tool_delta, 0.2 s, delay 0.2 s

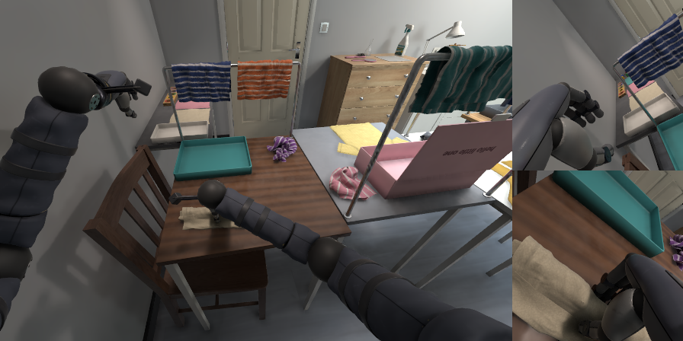R -134 559 450, 0 100 0, -10 0 100, 24, tips 15 12 124, 21 51 126, 4 50 127, -12 51 121, -28 49 109. L -336 207 530, -13 82 56, 20 58 -79, 39, tips 15 -20 124, 21 -74 125, 4 -74 125, -13 -75 122, -28 -76 110. Base. Head -9 40. Camera 1358, 0 64 77, 100 0 0

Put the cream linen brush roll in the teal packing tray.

R500500488500500500476t500518498i499490496m500493496r500499500l500500500 L500500500t500499500i500501500m500501500r500500500l500500500
